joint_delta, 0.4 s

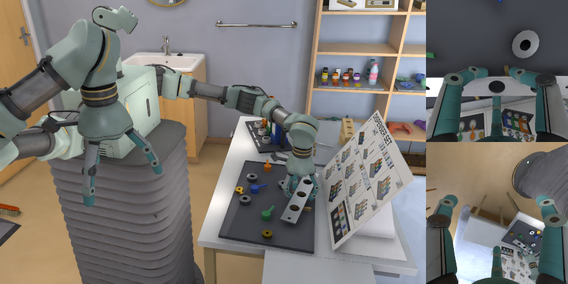R joints 169 73 -126 113 -130 165 57, 279 -419 1175, 0 0 -100, 0 100 0, 142, tips 0 -82 147, 71 41 147, -71 41 147. L joints 78 15 -80 64 -139 111 120, 606 93 831, 0 0 -100, -31 95 0, 53, tips 0 33 146, 24 -13 145, -38 -23 146. Torso joints 318. Base. Camera 635 -894 1537, -27 84 -47, 95 30 -2

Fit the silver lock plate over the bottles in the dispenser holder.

R499500502501501500502500t500500500 L565588501575522572515484t500496499i494502498m510507498 B500500500
